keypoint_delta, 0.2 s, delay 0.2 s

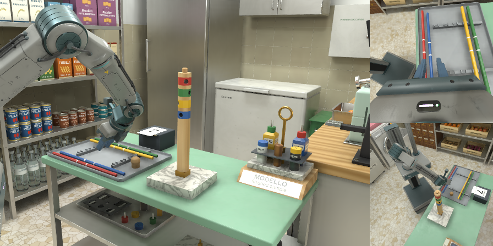R -283 389 1117, -52 76 38, 57 -2 82, 26. Base. Camera 482, 1 26 97, 100 -2 0

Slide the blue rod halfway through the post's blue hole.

R491523501472466519473467518
